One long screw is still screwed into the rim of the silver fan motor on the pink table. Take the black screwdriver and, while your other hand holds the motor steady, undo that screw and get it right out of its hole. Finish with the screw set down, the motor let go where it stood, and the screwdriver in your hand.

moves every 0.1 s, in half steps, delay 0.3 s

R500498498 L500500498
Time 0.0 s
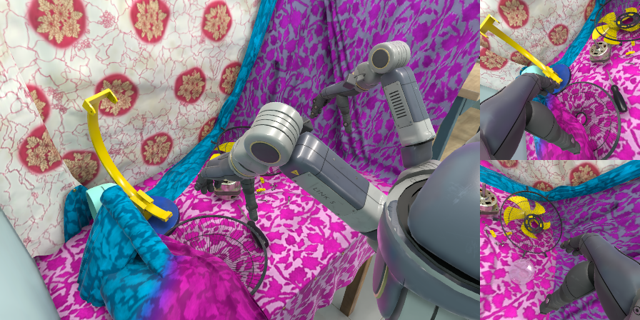C536 R563617451500600500434500575096t515488623i521606624m504606625r487607622l472604602e606626393 L496613369500600500566500425096t515512623i521394624m504394625r487393622l472396602e568611339

hold
Li501500500r500511501l500502501
Li502500500m501500500r500542494l502524507
L500498496m502500500r502564467l506554496
Li502500500r503553447l507562468
Lr502525452l504540454
Ll502514464
Lr500500493
Lr500500498l501500497
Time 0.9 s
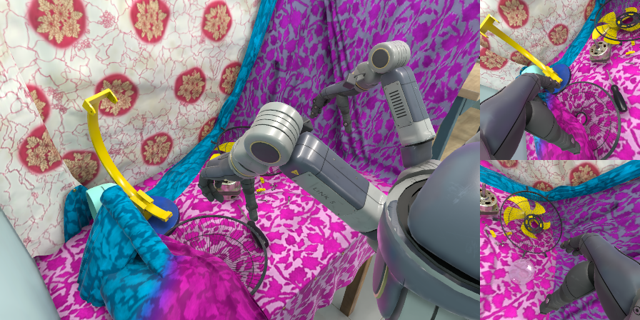C536 R563617451500600499434500575096t515488623i521606624m504606625r487607622l472604602e606625393 L496613369500600500566500425096t515512623i523394624m506394625r489456593l477448599e568611339

Ll501500498
Ri501500500r500489501l500498501 Lr500500499l501500498
Ri502500500m501500500r500458494l502476507
Rm502500500r502436467l506446496 Ll500500498
Rm502500500r503447447l507438468
Ri501500500r502475452l504460454
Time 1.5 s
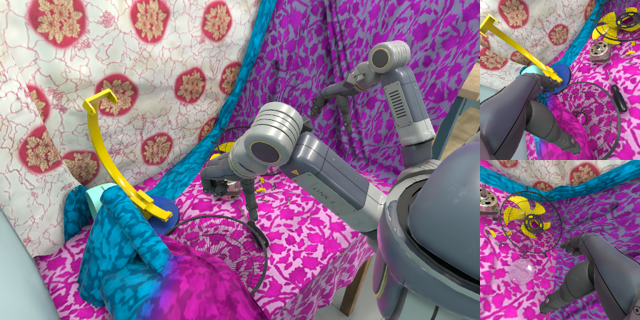C536 R563617451500600500434500575096t515488623i521606624m504606625r487605622l472604602e606625393 L496613369500600500566500425096t515512623i524395624m506394625r490460567l479462562e568611339

Ll500499499
Rl501500485
Rr500500498l501500497
Rr500500499l501500498 L500498500
L500494506502504502500
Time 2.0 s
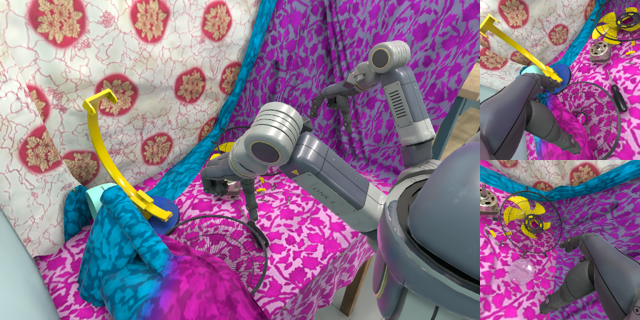C536 R563617451500600500434500575096t515488623i524605624m506606625r490540569l478539566e606625393 L496613369500600500566500425096t515512623i524395624m506394625r490460566l479462560e568611339

Rl500500498 L501486518506508502500
Rl500500498 L502476530510512505500e486498507
L504466544512518507500e477502509
L505458554513524511500e473498513
L509448563515528513500e471494514
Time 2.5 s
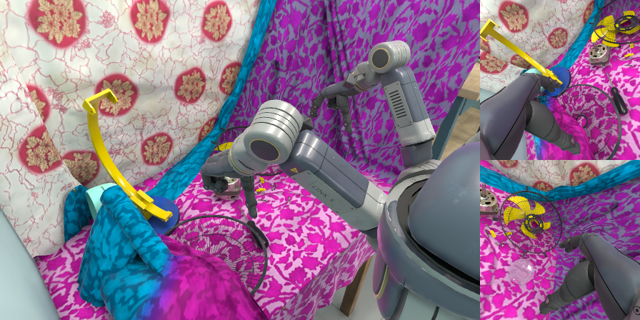C536 R563617451500600500434500575096t515488623i524605624m506606625r490540567l479539562e606625393 L496612371499600502564502423096t515512623i524395624m506394625r490460566l478461560e568610340

L514442569517534515500e467494516
L520436571517538517500e461494518
L526430572517540519500e455492518
L532428572517544521500e449492515
L540432568515548523500e443492515
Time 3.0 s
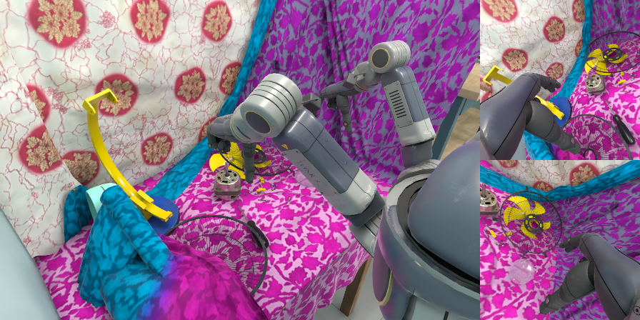C536 R563617451500600500434500575096t515488623i524605624m506606625r490540566l478539560e606625393 L498599388491598516542518411096t515512623i524395624m506394625r490460566l478461560e561609343

L547438563511548527500e439490513
L551446557507550526500e435490510
L553460549503552526500e432488506
L552476539499550526500e430488502
L548494531493550526500e428488498
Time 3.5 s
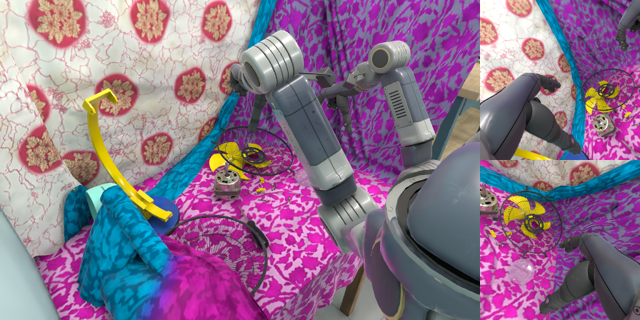C536 R563617451500600499434500575096t515488623i524605624m506606625r490540566l478539560e606626393 L507580409480592534496534406096t515512623i524395624m506394625r490460566l478461560e546607348

L543512522487548523500e426488492
L535530514483544521500e427486488
L526542505479542517500e427484484
L512554495475538515500e429484480
L501562486473532511500e431482476
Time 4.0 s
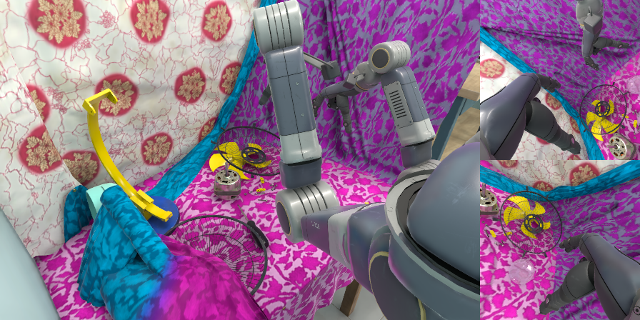C536 R563617451500600500434500575096t515488623i524605624m506606625r490540566l478539560e606626393 L521576420475589539446521419096t515512623i524395624m506394625r490460566l478461560e527602349

L491566479472528506500e435482472
L483566475470524502500e441482473
L476566469470518500500e445482473
L472562466472514498500e451484471
L470554464474510497500e457484472
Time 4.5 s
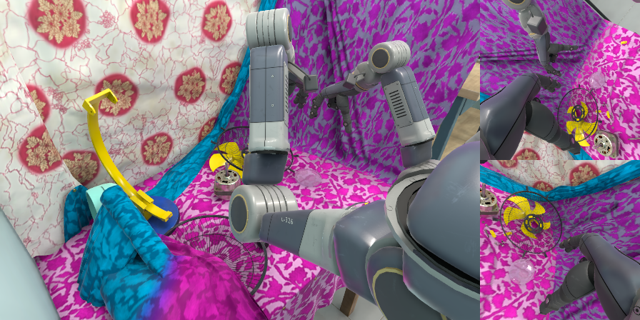C536 R563617451500600499434500575096t515488623i524605624m506606625r490540566l478539560e606625393 L523591419474593525420494440096t515512623i524395624m506394625r490460566l478461560e508598343

L470548464476508495500e463484474
L472542466480504495500e469486478
L474534471482502495500e475488481
L479526475486502495500e481490485
L485518481490500497500e487492489
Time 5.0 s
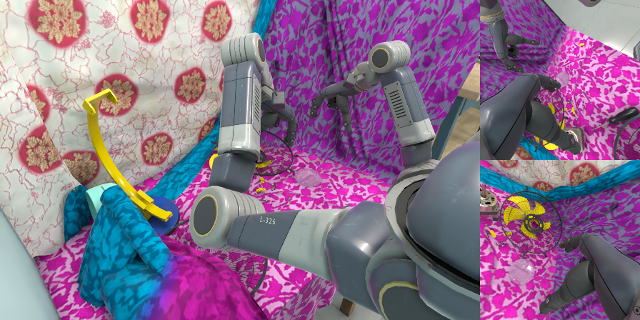C536 R563617451500600500434500575096t515488623i524605624m506606625r490540566l478539560e606625393 L516608409478597503413481455096t515512623i524395624m506394625r490460566l478461560e495594335

L491510487494500498500e492494494
L494504492
hold
hold
hold
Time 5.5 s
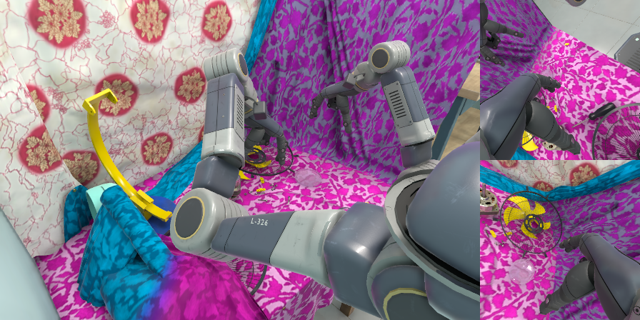C536 R563617451500600500434500575096t515488623i524605624m506606625r490540566l478539560e606625393 L511615403481598491412479458096t515512623i524395624m506394625r490460566l478461560e490591331

hold
L502498498
hold
L502498496
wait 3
R498492494502496504500t500508501i500489501m500492500 L502502498t500492501i500511501m500508500
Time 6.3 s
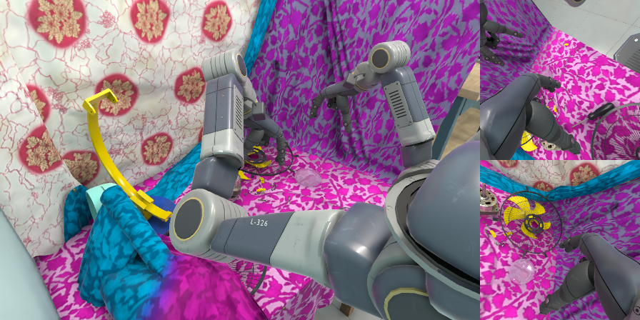C536 R563617451500600500434500575096t515488623i524605624m506606625r490540566l478539560e607625393 L511615403481598491412480458096t515512623i524395624m506394625r490460566l478461560e490592330

R495484488506492508500t500512501i500485501m500488500 L502508498t500488501i500515501m500512500
R489472481509486515500t500512501i500486500m500488500 L500518498t500488501i500514500m500512500
R483464477511478521500t500512500i500489500m500488500 L500524498t500488500i500511500m500512500
R483460475511476523500t500513500i500488500m500488500 L500528496t500487500i500512500m500512500
R483458475511476525500t500513500i500487500m500488500 L500532496500500502500t500487500i500513500m500512500
R481456473511474525500t500512500i500495500m500488500 L500530498t500488500i500512500m500512500
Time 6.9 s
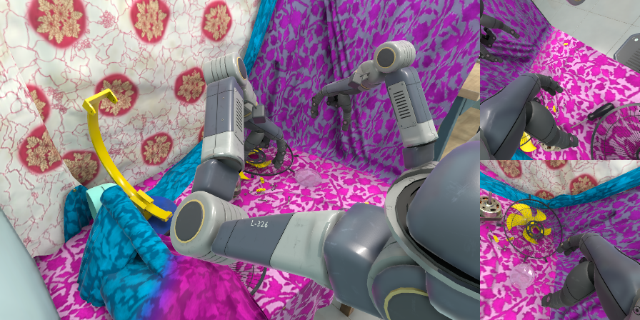C536 R561614449494600503430493571080t515499624i524591625m506596625r490540566l478539560e607626392 L511618403482598491411480458080t515501624i524409625m506404625r490460566l478461560e490593330

R481458473513474525500t500504500i500496500m500495500 L500526498t500489500i500505500m500512500
R481458475513474527500t500503500m500495500 L500520498t500490500i500505500m500510500
R481458475511474525500t500498500i500499500m500499500 L500512498t500498500i500504500m500505500
R481458475511476525500t500507499i500496499m500495499r500500499l501500499 Lt500498500m500503500
R481458475513476525500t500502500i500499500m500499500 Lt500499500
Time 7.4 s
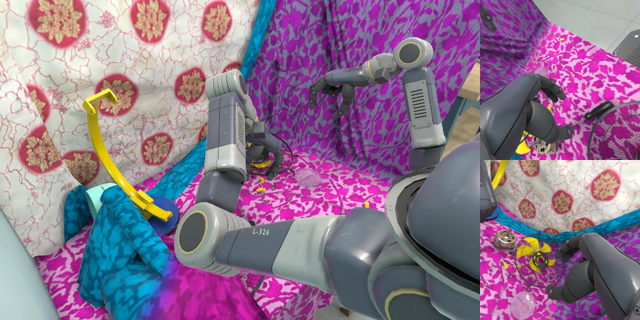C536 R555602443469595510419469550049t515515624i524579625m506579625r490540566l478539560e608627390 L511626402481598491412479458045t515484624i524425625m506422625r490460566l478461560e491597328

R481458475513474525500t500507499i500496499m500496499 Lt501490498i499504499m500505498r500499498l501500498
R479460475513474527500t500499500i500501500m500501500 Lt500498500i500501500m500502500r500500499l501500500
R481462477511476525500i500501500 Li500499500m501500500r500500501
R483464479511478523500 Lr500500501l500500501
R487470483509482517500 Lm500498500
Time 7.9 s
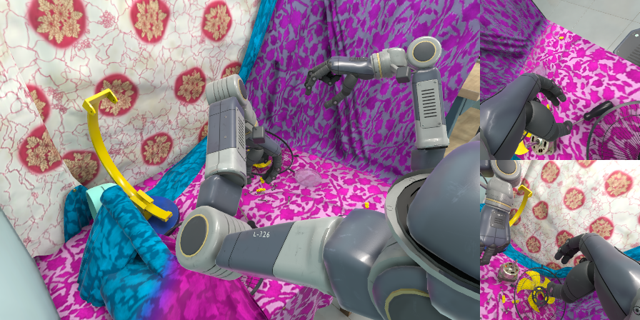C536 R548590437445583510420445525042t515518624i524575625m506576625r490540566l479539559e607627390 L510628402481598491412479458033t515478624i524430625m506429625r490460566l479461560e491598328

R491482487505488510500
hold
R500496496
hold
hold
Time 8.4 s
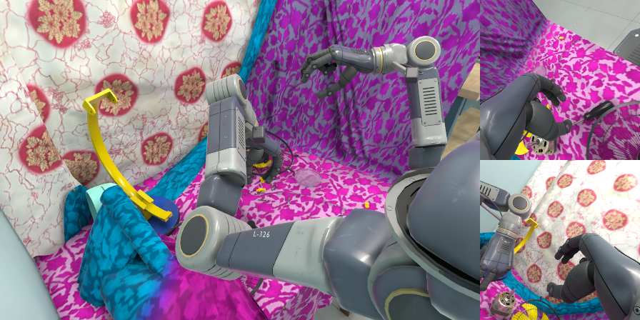C536 R543581432430571505429430505043t515518624i524576625m506576625r490540566l479539559e606627390 L510628402481598491412479458033t515477624i524429625m506429625r490460566l479461560e491598328

R500500498
hold
hold
R500500496
hold
R500498496
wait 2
R502502498 L502504498
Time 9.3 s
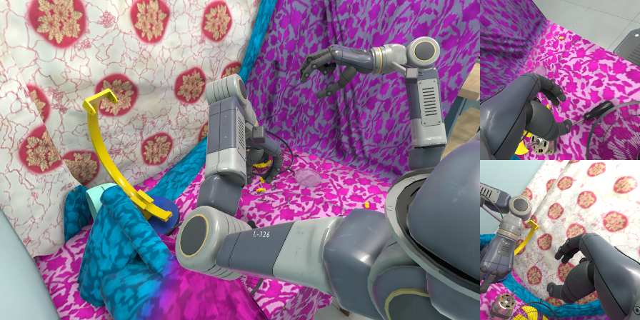C536 R543581431430571505429429505044t515518624i524576625m506576625r490540566l479539559e606627390 L510628402481598491412479458033t515477624i524429625m506429625r490460566l479461560e491598328

R502516498e498518500 L502516498e498514502
R500532498e498534502 L500532498e498530502
R500544498e500544498 L500544498e500540502
R500548498e502544494 L500548498e502542500
R500544498e502542496 L500544496e502542500
R500538498e500540500 L500538498e500538502
